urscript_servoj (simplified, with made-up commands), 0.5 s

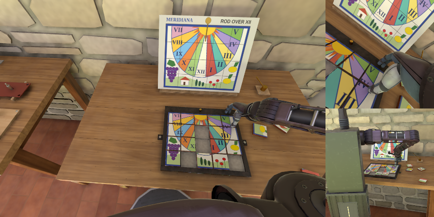R joints 64 89 -102 116 36 -34 75, 384 -365 881, -4 15 -99, 96 -25 -8, 63, tips 12 1 104, 20 76 106, 5 76 105, -8 36 48, -18 35 44. Torso joints 723. Base. Camera 120 -17 1432, 55 -11 -83, -19 -98 0
servoj([1.1218, 1.5467, -1.7734, 2.0181, 0.6315, -0.5982, 1.3157])
rq_move(56)
set_thumb([0.012, 0.001, 0.104])
set_index([0.020, 0.076, 0.106])
set_middle([0.005, 0.076, 0.105])
set_ring([-0.008, 0.036, 0.048])
set_little([-0.018, 0.035, 0.044])
set_torso([0.723])
set_base([0.000, 0.000, 0.0000])

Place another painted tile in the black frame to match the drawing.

servoj([1.1323, 1.5604, -1.7605, 2.0331, 0.6650, -0.6116, 1.2850])
rq_move(54)
set_thumb([0.012, 0.001, 0.105])
set_ring([-0.008, 0.035, 0.053])
set_little([-0.018, 0.033, 0.050])
set_base([0.000, 0.000, -0.0002])
